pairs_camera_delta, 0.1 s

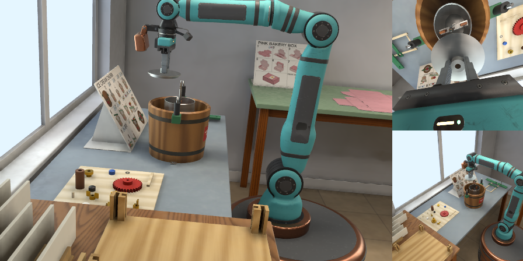R -118 -235 1678, -8 95 31, -15 30 -94, 29. Base. Camera 645, 8 -95 -31

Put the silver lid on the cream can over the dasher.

position x=+5 y=-1 z=-1 grip=-29 | base forward=+0 left=+0 turn_left=+0.0
